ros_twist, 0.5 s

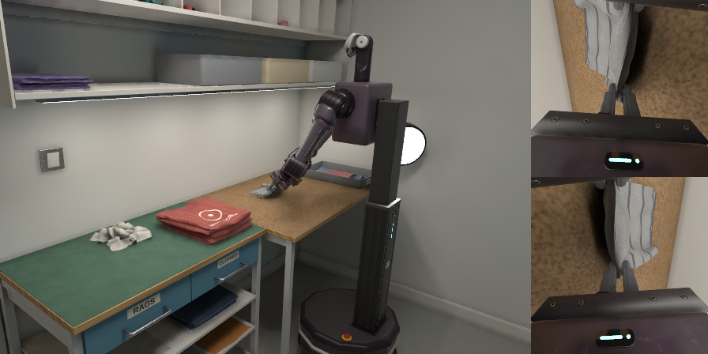R 502 -61 847, 66 0 -76, 76 0 66, 10. L 501 53 848, 66 0 -76, -76 0 -66, 11. Base. Camera -686 1734 1517, 57 -78 -28, -80 -60 3

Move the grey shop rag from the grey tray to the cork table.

right_twist: {linear: {x: -0.097, y: -0.001, z: -0.030}, angular: {x: 0.00, y: 0.03, z: 0.00}}
right_gripper: {position: 0.007}
left_twist: {linear: {x: -0.094, y: 0.000, z: -0.031}, angular: {x: 0.00, y: 0.03, z: 0.00}}
left_gripper: {position: 0.007}
cmd_vel: {linear: {x: 0.000, y: 0.000}, angular: {z: 0.000}}
